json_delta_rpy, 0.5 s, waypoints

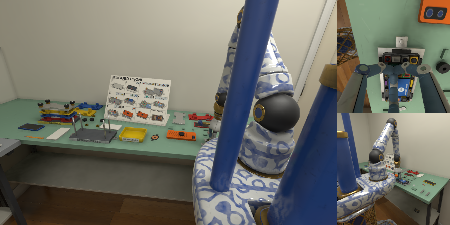R 350 73 23, 1 0 -100, 88 -47 1, 0, tips 0 -8 133, 7 4 134, -7 4 134. Base. Camera -400 273 504, 92 6 -40, 9 -100 5

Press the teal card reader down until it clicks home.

{"arm": {"position": {"x": 0.0, "y": 0.0, "z": -6.0}, "rotation": {"roll": 0.0, "pitch": 0.1, "yaw": 0.0}, "thumb": {"thumb_x": 0.0, "thumb_y": 6.6, "thumb_z": -4.7}, "index": {"index_x": -9.4, "index_y": -5.3, "index_z": -6.6}, "middle": {"middle_x": 9.4, "middle_y": -5.3, "middle_z": -6.7}}, "base": {"forward": -0.1, "left": 0.6, "turn_left": 0.0}}
